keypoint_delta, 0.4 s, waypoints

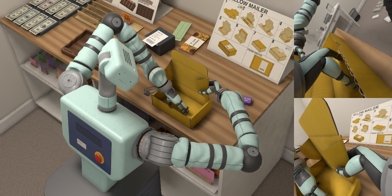R 137 1310 1277, -79 51 34, 40 2 92, 19, tips 13 25 103, 19 57 105, 3 56 104. L 27 1417 1272, 15 98 14, -74 1 67, 80, tips 11 7 104, 16 -87 105, 3 -85 104. Base. Camera 2230, -6 72 69, 100 8 0

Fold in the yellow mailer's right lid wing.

R513500484489500474512501526t501484500i499512500m500511501 L501508501500500498493501504t502498501i501502501m501501500 B500500500
